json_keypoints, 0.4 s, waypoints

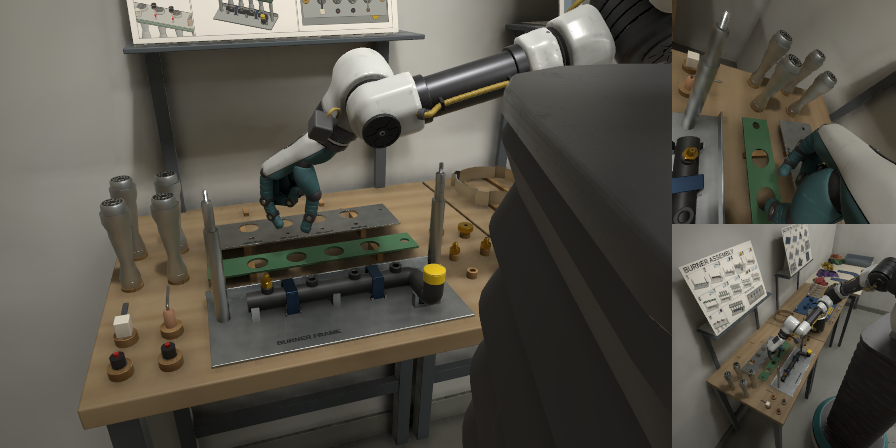R 349 -462 89, 0 0 -100, 98 -21 0, 15, tips 15 26 125, 15 68 125, 6 43 74, -10 40 66, -21 39 59. Base. Camera 191 156 393, 13 -89 -44, -99 -14 -2
{"arm": {"points": [349.3, -461.2, 209.4, 331.9, -458.0, 89.5, 365.9, -465.3, 89.4], "thumb": [15.2, 25.8, 124.6], "index": [15.4, 67.9, 125.2], "middle": [6.0, 43.2, 74.4], "ring": [-9.6, 40.1, 65.7], "little": [-21.5, 38.9, 59.1]}, "base": [0.0, 0.0, 0.000]}

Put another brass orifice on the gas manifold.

{"arm": {"points": [326.8, -509.1, 197.8, 308.4, -513.7, 78.0, 343.1, -504.6, 77.7], "thumb": [15.2, 24.8, 124.6], "index": [15.4, 68.9, 125.2], "middle": [5.7, 43.4, 73.8], "little": [-21.6, 39.3, 58.8]}}
